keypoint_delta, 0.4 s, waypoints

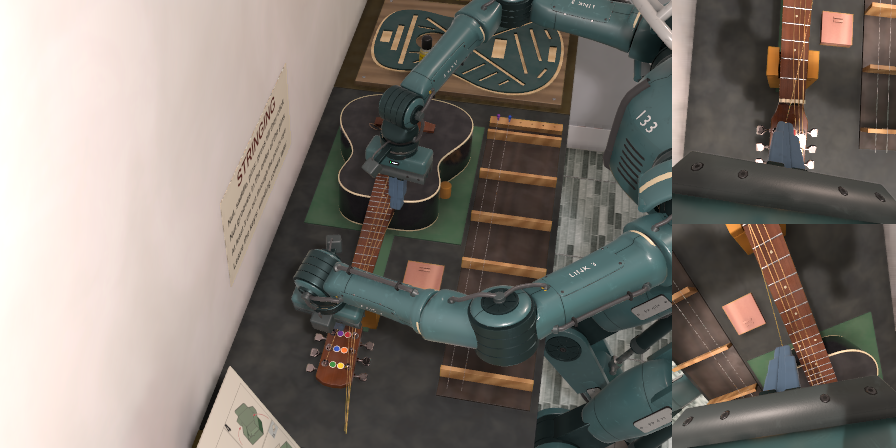R 85 1255 1392, -2 100 -2, -92 -1 40, 0. L -22 1284 1127, 12 92 37, 93 3 -37, 0. Base. Camera 2086, -1 69 73, 100 2 0

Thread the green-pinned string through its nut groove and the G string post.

R495500488503500498495500502 L495506487 B500500500
